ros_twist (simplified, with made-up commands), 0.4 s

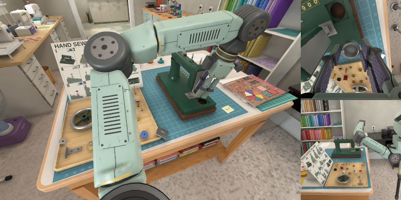R 556 -338 167, 16 15 -98, -93 34 -10, 40. Base. Head -17 43. Camera 235 -25 481, 70 -22 -68, -30 -96 0

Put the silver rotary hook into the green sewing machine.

twist: {linear: {x: 0.036, y: -0.160, z: -0.095}, angular: {x: -0.15, y: 0.27, z: 0.03}}
gripper: {position: 0.039}
cmd_vel: {linear: {x: 0.000, y: 0.000}, angular: {z: 0.000}}
head: {pan: 0.00, tilt: 0.00}
